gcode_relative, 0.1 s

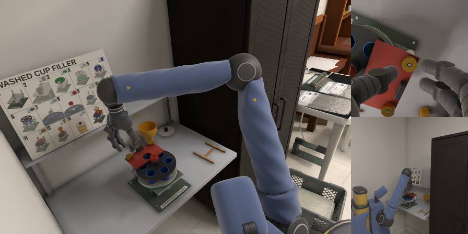R 640 59 214, 0 0 -100, 89 46 0, 31, tips 0 -28 176, 15 25 178, -15 26 178. Base. Camera -143 290 838, 71 -45 -54, -58 -81 -10

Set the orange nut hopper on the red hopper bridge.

G91 G1 X-0.1 Y0.1 Z4.5 A0.0 B0.0 C0.0 S31.8
